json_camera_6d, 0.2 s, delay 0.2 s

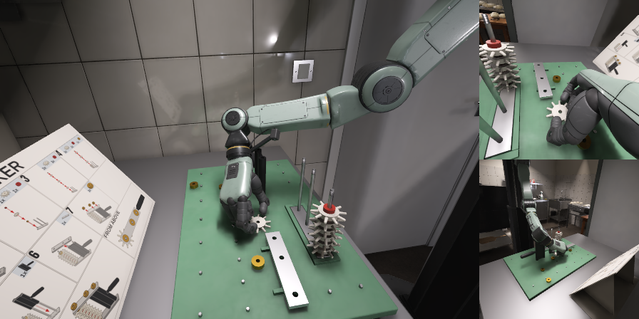R 49 154 551, 42 88 24, -44 43 -79, 25, tips 22 25 129, 22 86 130, 8 53 89, -13 48 79. Base. Camera 422, -4 -89 -46
{"arm": {"position": [0.049, 0.154, 0.551], "rotation": [0.794, -0.218, -0.568, -0.444, 0.430, -0.786], "gripper": 0.025, "thumb": [0.022, 0.025, 0.129], "index": [0.022, 0.086, 0.130], "middle": [0.008, 0.053, 0.089], "ring": [-0.013, 0.048, 0.079]}, "base": [0.000, 0.000, 0.000]}

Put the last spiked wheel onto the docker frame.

{"arm": {"position": [0.049, 0.161, 0.555], "rotation": [0.793, -0.214, -0.571, -0.449, 0.429, -0.784], "gripper": 0.024, "thumb": [0.022, 0.026, 0.129], "index": [0.022, 0.086, 0.130], "middle": [0.008, 0.053, 0.090], "ring": [-0.013, 0.049, 0.080]}, "base": [0.000, 0.000, 0.000]}
